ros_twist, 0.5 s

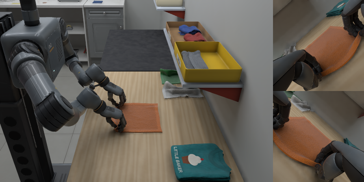R 394 -115 15, 6 1 -100, 99 10 6, 0, tips 18 45 118, 25 60 123, 6 60 122, -14 62 121. L 386 69 16, 4 -1 -100, -99 12 -4, 0, tips 17 -47 118, 25 -61 123, 6 -61 122, -14 -63 121. Base. Camera 477 -1061 782, 1 86 -51, 100 -1 0

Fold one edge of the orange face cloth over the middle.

right_twist: {linear: {x: 0.009, y: 0.001, z: -0.003}, angular: {x: -0.01, y: 0.00, z: -0.02}}
right_gripper: {position: 0.000}
right_thumb: {thumb_x: -0.001, thumb_y: 0.009, thumb_z: -0.003}
right_index: {index_x: -0.001, index_y: -0.008, index_z: -0.001}
right_middle: {middle_x: 0.000, middle_y: -0.010, middle_z: -0.001}
right_ring: {ring_x: 0.001, ring_y: -0.009, ring_z: 0.000}
left_twist: {linear: {x: 0.009, y: -0.001, z: -0.002}, angular: {x: 0.00, y: 0.00, z: 0.00}}
left_gripper: {position: 0.000}
left_thumb: {thumb_x: 0.001, thumb_y: -0.007, thumb_z: -0.002}
left_index: {index_x: 0.000, index_y: 0.009, index_z: -0.002}
left_middle: {middle_x: 0.000, middle_y: 0.007, middle_z: -0.001}
left_ring: {ring_x: 0.001, ring_y: 0.007, ring_z: 0.000}
cmd_vel: {linear: {x: 0.000, y: 0.000}, angular: {z: 0.000}}
